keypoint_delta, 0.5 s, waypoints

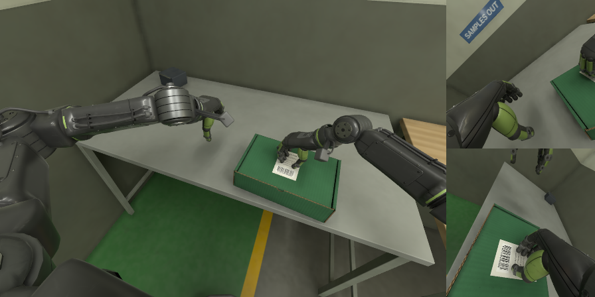R 216 497 420, -1 100 1, -74 -1 68, 25, tips 15 27 124, 21 67 125, 4 67 125, -13 68 122, -28 69 109. L -27 381 463, 9 97 24, -35 26 -90, 70, tips 15 -4 125, 21 -89 125, 4 -89 125, -13 -90 122, -28 -92 108. Base. Head 21 46. Camera 596, 0 72 70, 100 0 0

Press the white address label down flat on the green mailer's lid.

R494485489496500503502500497t499501500i500500500m499500500l500500500 L499500500t500500500i500500500r500500500l500500500 B500500500
